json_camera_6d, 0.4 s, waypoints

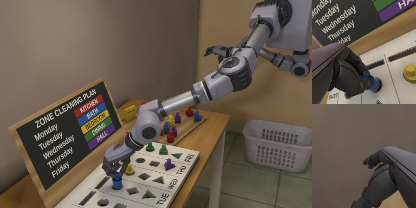R 343 -260 2038, -19 43 88, -69 -70 19, 96, tips 15 -12 123, 26 105 124, 5 106 125, -16 106 122, -40 102 103. L -132 235 1159, -4 92 39, 99 9 -11, 7, tips 15 -36 124, 21 -56 125, 5 -59 125, -12 -43 56, -28 -41 50. Base. Camera 745, 0 -92 -38
{"right": {"position": [0.343, -0.260, 2.038], "rotation": [-0.702, 0.568, -0.429, -0.686, -0.701, 0.194], "gripper": 0.096, "thumb": [0.015, -0.012, 0.123], "index": [0.026, 0.105, 0.124], "middle": [0.005, 0.106, 0.125], "ring": [-0.016, 0.106, 0.122], "little": [-0.040, 0.102, 0.103]}, "left": {"position": [-0.132, 0.235, 1.159], "rotation": [0.137, -0.384, 0.913, 0.990, 0.087, -0.112], "gripper": 0.007, "thumb": [0.015, -0.036, 0.124], "index": [0.021, -0.056, 0.125], "middle": [0.005, -0.059, 0.125], "ring": [-0.012, -0.043, 0.056], "little": [-0.028, -0.041, 0.050]}, "base": [0.000, 0.000, 0.000]}

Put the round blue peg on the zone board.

{"right": {"position": [0.343, -0.260, 2.038], "rotation": [-0.702, 0.568, -0.430, -0.686, -0.701, 0.194], "gripper": 0.096, "thumb": [0.015, -0.012, 0.123], "index": [0.026, 0.105, 0.124], "middle": [0.005, 0.106, 0.125], "ring": [-0.016, 0.106, 0.122], "little": [-0.040, 0.102, 0.103]}, "left": {"position": [-0.132, 0.239, 1.165], "rotation": [0.137, -0.373, 0.918, 0.989, 0.106, -0.105], "gripper": 0.000, "thumb": [0.016, -0.053, 0.117], "index": [0.020, -0.048, 0.122], "middle": [0.005, -0.048, 0.120], "ring": [-0.012, -0.043, 0.055], "little": [-0.028, -0.041, 0.050]}, "base": [0.000, 0.000, 0.000]}
